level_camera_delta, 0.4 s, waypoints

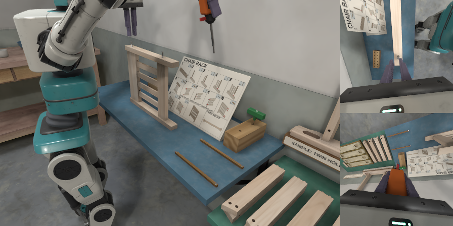R 119 44 667, 43 90 3, -26 8 96, 42. L -190 176 1140, 1 100 1, -74 1 -68, 20. Base. Camera 563, 0 49 87, 100 -1 0

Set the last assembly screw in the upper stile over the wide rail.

R499499500500500499490 L504474521501500497500 B500500500
